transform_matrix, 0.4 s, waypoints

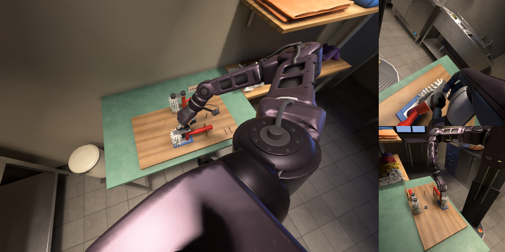R 333 -220 162, 0 -1 -100, 13 99 0, 20, tips 14 17 90, 14 62 91, 5 37 62, -8 34 55, -18 33 50. Base. Head -39 62. Camera 100 -45 710, 37 -30 -88, -64 -77 0
matrix: -0.991 0.131 0.004 0.333 0.131 0.991 -0.005 -0.220 -0.005 -0.005 -1.000 0.162; gripper: 0.020; thumb: 0.014 0.017 0.090; index: 0.014 0.062 0.091; middle: 0.005 0.037 0.062; ring: -0.008 0.034 0.055; little: -0.018 0.033 0.050
base: 0.000 0.000 0.000
head: -0.688 1.075

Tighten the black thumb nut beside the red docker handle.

matrix: -0.708 -0.707 0.001 0.331 -0.707 0.708 0.002 -0.218 -0.003 0.001 -1.000 0.163; index: 0.013 0.062 0.091; middle: 0.005 0.037 0.061
